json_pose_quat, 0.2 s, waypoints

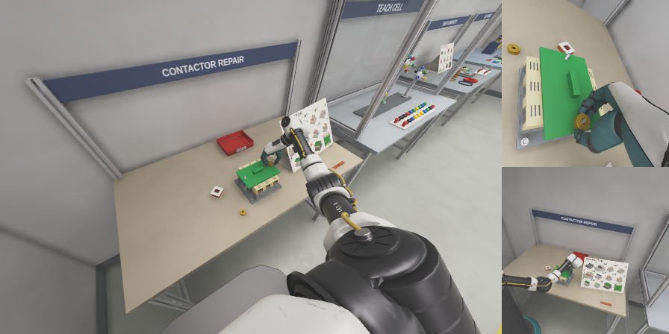R 517 -444 118, 0 0 -100, 57 82 0, 23, tips 14 28 124, 23 66 125, 6 66 125, -10 43 56, -22 42 51. Base. Head -32 46. Camera 62 -48 708, 59 -36 -72, -52 -85 0
{"arm": {"position": [0.517, -0.444, 0.118], "rotation": [0.001, 0.300, 0.954, 0.001], "gripper": 0.023, "thumb": [0.014, 0.028, 0.124], "index": [0.023, 0.066, 0.125], "middle": [0.006, 0.066, 0.125], "ring": [-0.010, 0.043, 0.056], "little": [-0.022, 0.042, 0.051]}, "base": [0.000, 0.000, 0.000], "head": [-0.550, 0.801]}

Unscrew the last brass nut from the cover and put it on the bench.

{"arm": {"position": [0.515, -0.444, 0.118], "rotation": [0.000, 0.452, 0.892, -0.001], "gripper": 0.029, "thumb": [0.014, 0.026, 0.124], "index": [0.023, 0.070, 0.125], "middle": [0.006, 0.068, 0.125]}}
